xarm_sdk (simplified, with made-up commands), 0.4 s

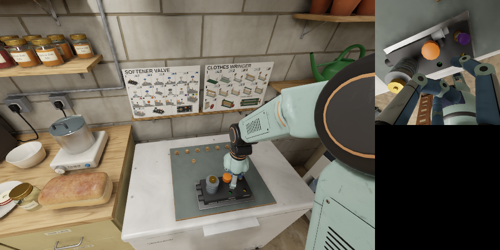R 373 -41 135, 0 -4 -100, -78 -62 2, 47, tips 0 28 102, 30 17 147, -29 17 147. Base. Camera 56 197 704, 77 -12 -63, -15 -99 0
arm.set_servo_cartesian([372.9, -40.8, 135.5, 178.8, -1.8, -51.6])
arm.set_gripper_position(284)
arm.move_thumb(0.0, 27.9, 102.4)
arm.move_index(29.5, 16.7, 146.8)
arm.move_middle(-28.9, 16.7, 146.6)
base.move(0.0, 0.0, 0.0)

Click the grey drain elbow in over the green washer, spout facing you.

arm.set_servo_cartesian([385.0, -41.8, 133.8, 177.7, -1.8, -34.2])
arm.set_gripper_position(285)
arm.move_thumb(0.0, 27.8, 102.5)
arm.move_index(29.0, 17.1, 147.2)
arm.move_middle(-28.4, 16.3, 147.0)
base.move(-0.1, 0.0, 0.0)
